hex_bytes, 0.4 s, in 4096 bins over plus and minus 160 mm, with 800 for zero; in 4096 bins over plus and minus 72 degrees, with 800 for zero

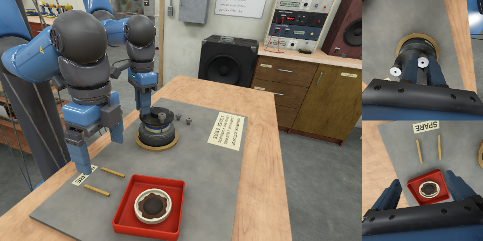R -148 282 320, 0 100 0, 34 0 94, 94. L -99 297 548, 0 100 0, -58 0 81, 23. Base. Camera 1287, 4 52 85, 100 -7 0

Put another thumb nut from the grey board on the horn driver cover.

8008008008008008000008038038038037FEDADFEA800800800
